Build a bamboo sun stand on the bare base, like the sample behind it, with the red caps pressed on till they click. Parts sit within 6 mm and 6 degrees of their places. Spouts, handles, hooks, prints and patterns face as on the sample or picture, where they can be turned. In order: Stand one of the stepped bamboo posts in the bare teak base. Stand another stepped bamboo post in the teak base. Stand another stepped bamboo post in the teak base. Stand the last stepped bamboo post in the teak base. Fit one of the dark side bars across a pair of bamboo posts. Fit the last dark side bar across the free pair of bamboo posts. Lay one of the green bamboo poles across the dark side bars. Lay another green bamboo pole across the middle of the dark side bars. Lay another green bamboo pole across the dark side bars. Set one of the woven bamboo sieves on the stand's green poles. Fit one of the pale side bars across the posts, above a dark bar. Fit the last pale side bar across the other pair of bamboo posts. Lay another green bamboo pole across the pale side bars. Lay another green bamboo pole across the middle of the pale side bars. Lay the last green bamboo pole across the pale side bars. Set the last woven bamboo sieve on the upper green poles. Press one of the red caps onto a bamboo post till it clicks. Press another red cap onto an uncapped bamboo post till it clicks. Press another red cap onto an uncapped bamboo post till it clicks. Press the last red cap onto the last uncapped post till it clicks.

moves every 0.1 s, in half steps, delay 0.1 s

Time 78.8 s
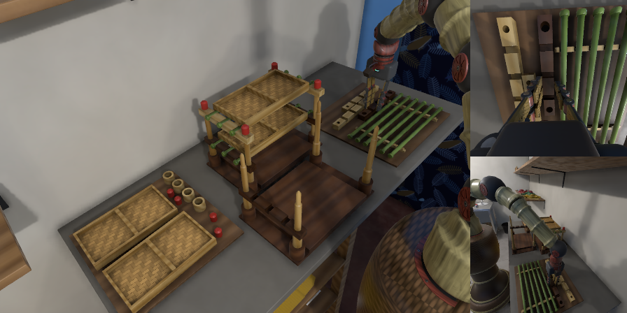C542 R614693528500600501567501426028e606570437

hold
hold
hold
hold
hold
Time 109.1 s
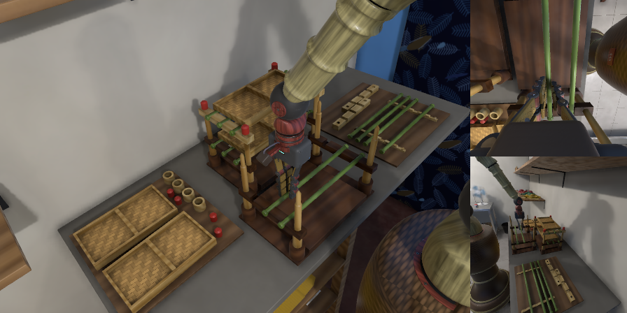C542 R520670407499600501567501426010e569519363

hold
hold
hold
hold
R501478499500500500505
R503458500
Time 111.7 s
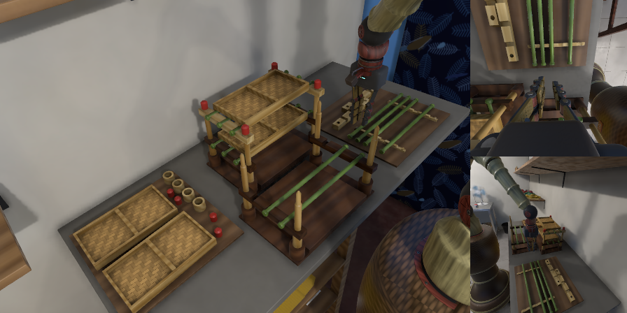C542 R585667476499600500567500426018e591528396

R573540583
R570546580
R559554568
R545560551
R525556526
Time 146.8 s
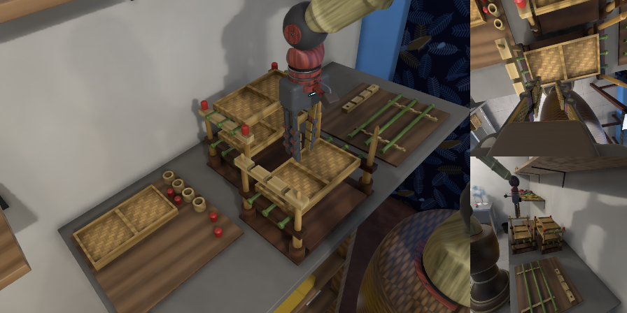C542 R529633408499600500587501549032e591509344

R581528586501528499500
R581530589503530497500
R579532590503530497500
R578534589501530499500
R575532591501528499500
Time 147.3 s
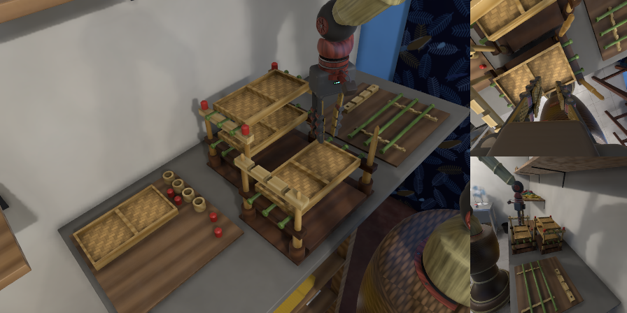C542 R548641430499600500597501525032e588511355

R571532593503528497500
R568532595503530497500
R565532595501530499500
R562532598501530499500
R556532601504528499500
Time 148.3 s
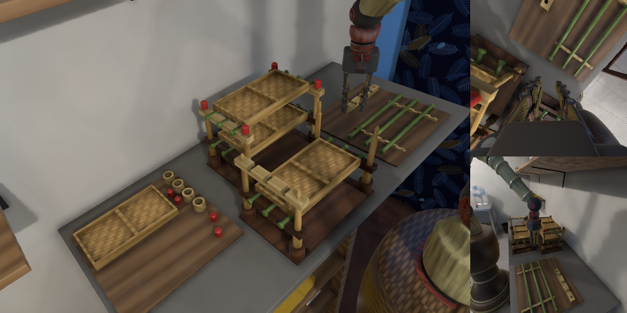C542 R578657479499600499597501476032e590526396

R544532605503528497500
R542532606503528497500
R541534607503530500500
R539534606503530500500
R539534606503530500500
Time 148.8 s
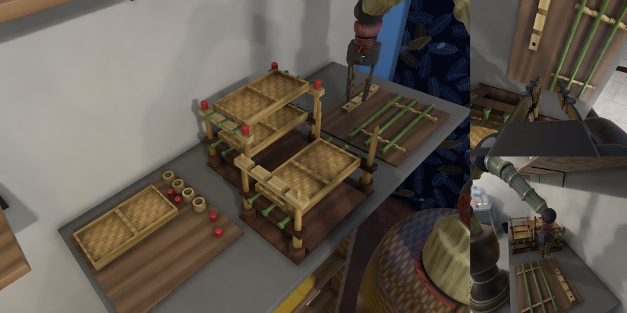C542 R589665506500600500588500453032e593542417

R538534604503530500500
R538538604503528500500
R538544599504528499500
R530552582503524497500
R521556560503518497500
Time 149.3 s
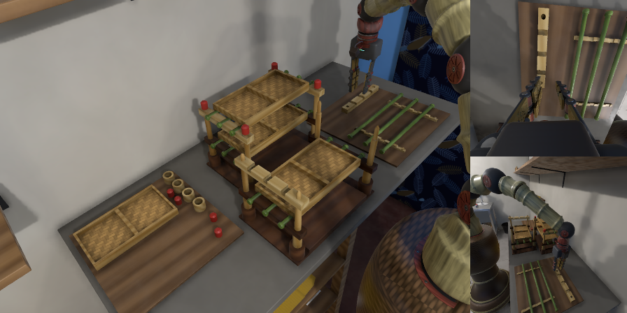C542 R599675533499600500574500433032e598565436

R510550534503510500500
R504540513
R499520499503502500500
R497506494
hold
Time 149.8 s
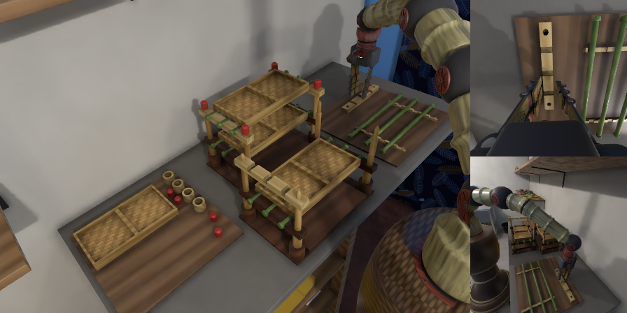C542 R603686542500600500568500426032e600580443

hold
hold
R500498497
hold
R497496494
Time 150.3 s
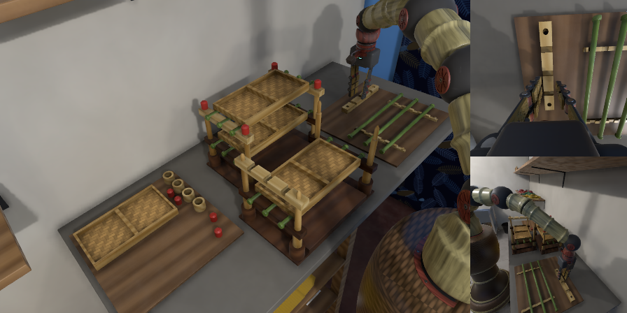C542 R602687542500600501567501426032e600580443

hold
hold
hold
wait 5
R500494494
hold
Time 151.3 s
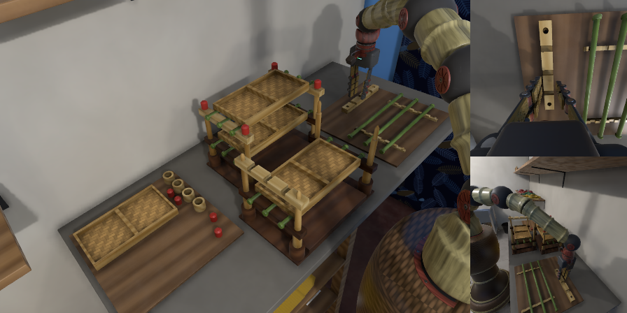C542 R602687541500600501567501426032e600579442

hold
hold
R497508497
R497520497
R499528496
R500520497
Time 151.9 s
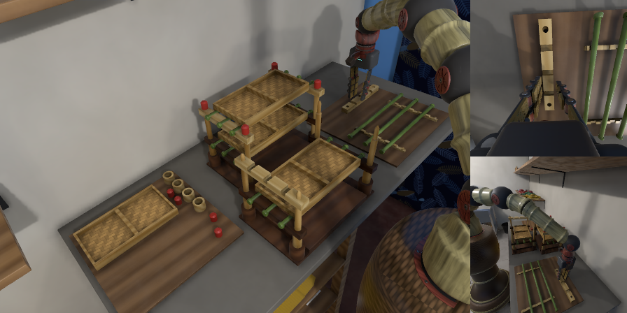C542 R602689541500600501567500426032e599580443

R500508497
hold
hold
R500494497500500500480
R500496497
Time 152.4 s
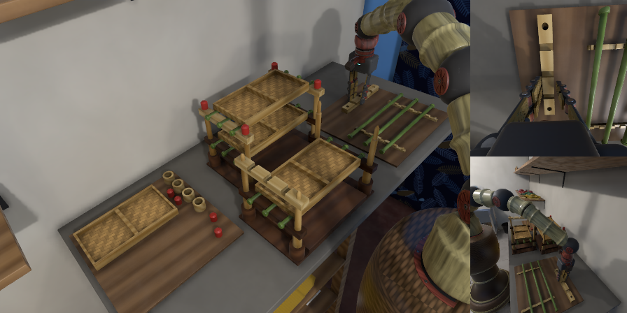C542 R602692541500600501567501426032e599582443

hold
hold
hold
hold
hold
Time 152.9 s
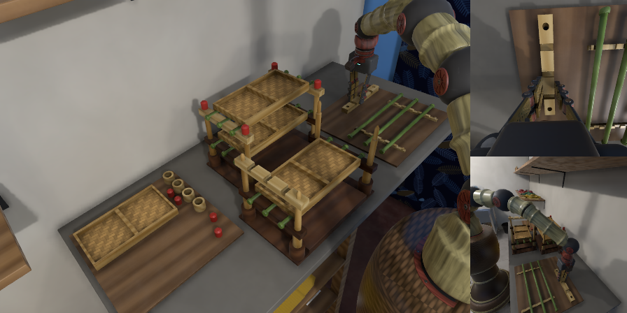C542 R602692541500600501567500426026e599583443

hold
hold
hold
R500492497
R499478496
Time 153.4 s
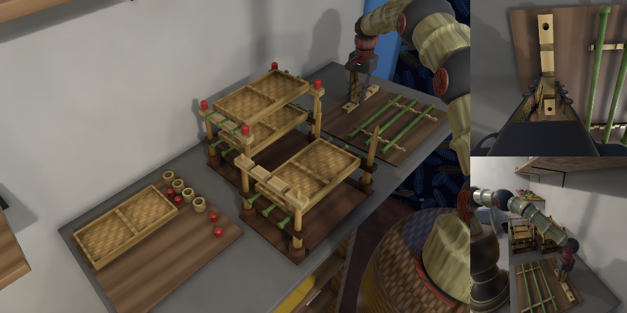C542 R602692541500600501567500426025e599583443

R499456496
R498430489501494499500
R498414477500488500500
R493412455500478500500
R489416436500468500500
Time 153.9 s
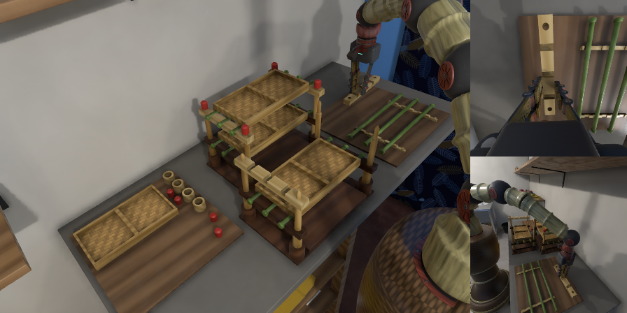C542 R601679539500600501571501430025e599574440

R484428419500462500500
R483434415497460500500
R483444412497460500500
R483448412497458500500
R481450410497458500500
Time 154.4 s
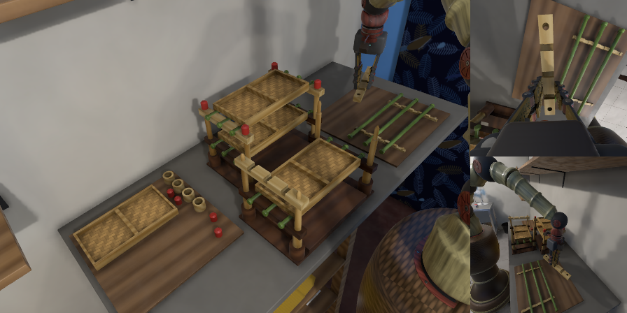C542 R598663519500600502590501457025e597550425

R480448409497460500500
R481450407497460500500
R481452407497460500500
R481454407499460501500
R481452407499460501500
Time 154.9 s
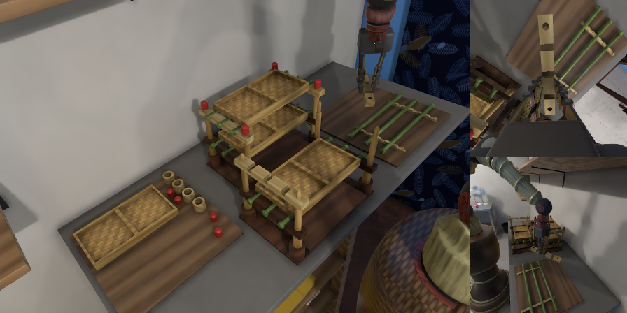C542 R593652497500600502600500491025e595532406

R480452406497460500500
R479454407499460499500
R479454407499460499500
R479454407497460500500
R479454407497458500500
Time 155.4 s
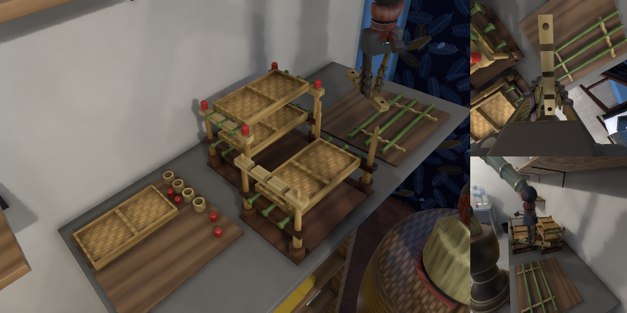C542 R588641474500600502597499525025e594519385

R479458407499458501500
R474458406499460501500
R470460407497462500500
R463464411497464500500
R459474418497468500500
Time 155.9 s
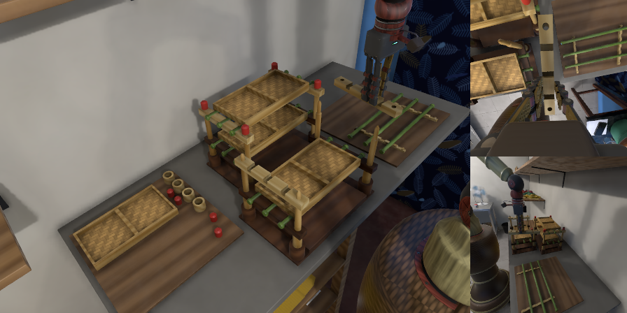C542 R582632451500600502583499556025e594511362

R462486439499478501500
R470494462
R484498483
hold
R501498499
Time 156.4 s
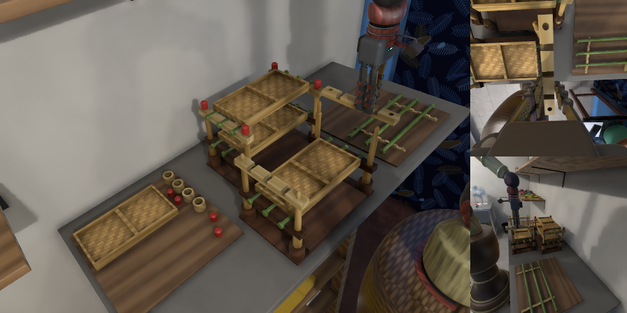C542 R574630440500600501575500566025e594509351

R501498499500500500500
hold
hold
R501496499
hold
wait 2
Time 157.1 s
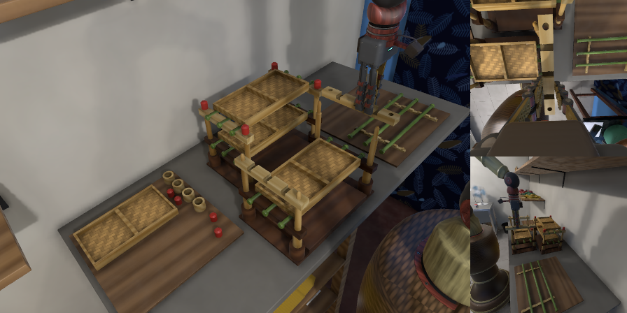C542 R574630440500600501575500566025e594509351

hold
R501498499
R503498500
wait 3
R485500495
R472504494500498500500
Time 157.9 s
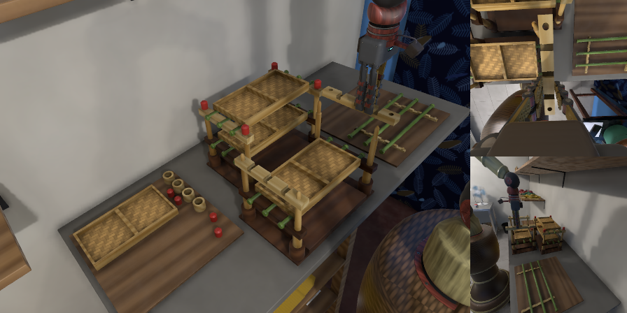C542 R575630440500600501575500566025e594509351

R463510493
R469514493
R482518495
R496524496501500501500
R502532496
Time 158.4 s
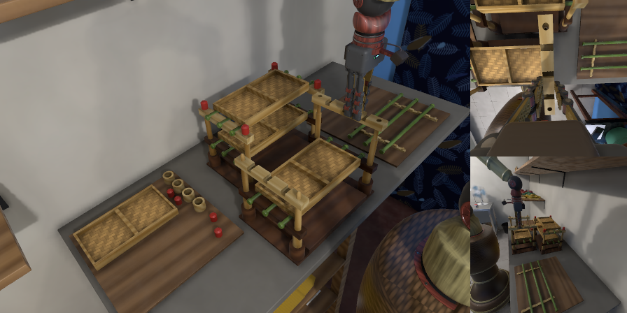C542 R567634440500600500574500567025e592510354

R502538496
R500534497
R500524497
R500510497
Re498508504
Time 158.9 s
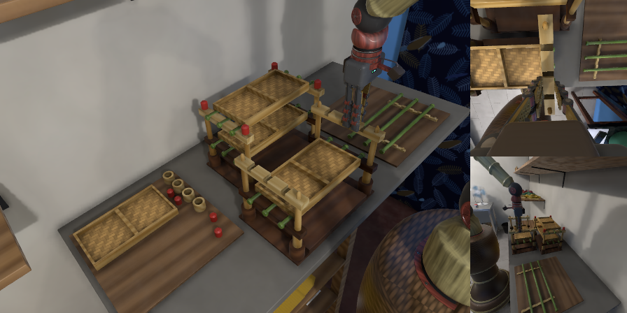C542 R567642439500600501574500567025e591512357

hold
hold
R501498499
R501498499500500500510
R501498499500500500507
hold
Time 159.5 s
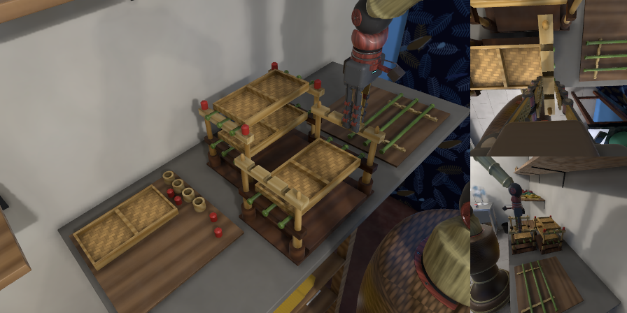C542 R567642439500600501574500567025e591512357

hold
hold
hold
R501488499500500500505
R501470499
R503450500500504500500
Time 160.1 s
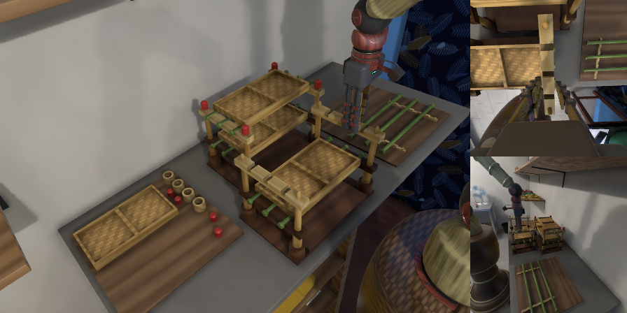C542 R567642439500600501574500567032e591512357

R507438502500508500500
R513446507500512500500
R517464512500514500500
R525488518500518500481
R533502524500524500500
